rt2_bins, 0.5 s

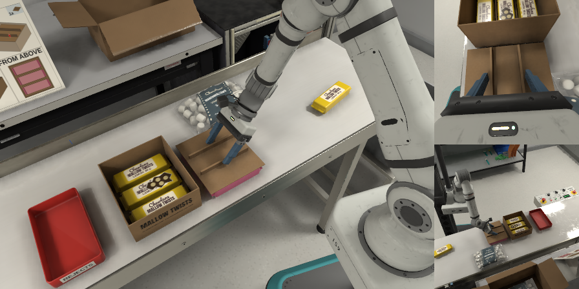R 343 -398 58, 62 18 -77, 27 -96 -1, 82. Base. Camera 485 198 784, -15 -64 -75, -96 28 -5

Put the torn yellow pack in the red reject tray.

0 129 128 146 128 128 128 65 128 128 128
